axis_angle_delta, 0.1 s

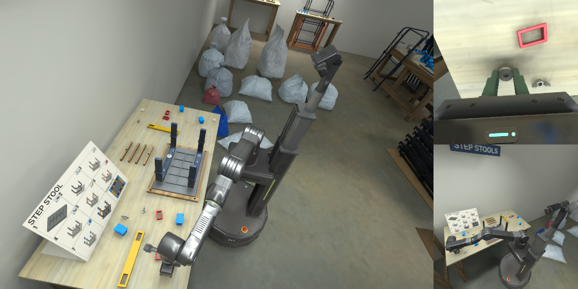R 353 708 28, 0 0 -100, 0 -100 0, 26. Base. Camera 282 1011 1047, -2 -73 -68, -98 -13 16

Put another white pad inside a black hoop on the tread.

position: 0.0 -0.6 4.7; gripper: 0.0
base: 0.0 0.0 0.0
